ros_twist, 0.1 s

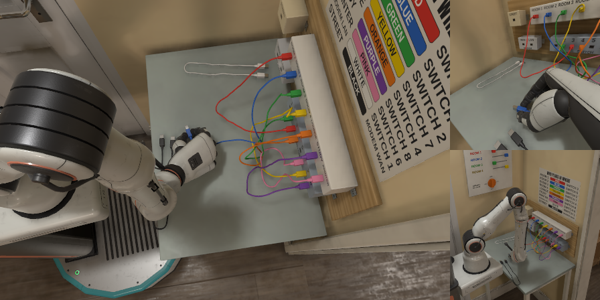R 421 104 34, -9 66 -75, 99 17 4, 0, tips 21 52 176, 23 81 177, 10 64 89, -14 61 80, -31 60 72. Camera 451 -270 920, 7 32 -95, 97 -24 -1

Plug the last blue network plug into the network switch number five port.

twist: {linear: {x: -0.038, y: 0.030, z: 0.061}, angular: {x: -0.37, y: -0.85, z: 0.97}}
gripper: {position: 0.000}
thumb: {thumb_x: 0.004, thumb_y: -0.011, thumb_z: 0.005}
index: {index_x: 0.000, index_y: 0.000, index_z: 0.000}
middle: {middle_x: 0.000, middle_y: 0.000, middle_z: 0.000}
ring: {ring_x: 0.000, ring_y: 0.000, ring_z: 0.000}
little: {little_x: 0.000, little_y: 0.000, little_z: 0.000}
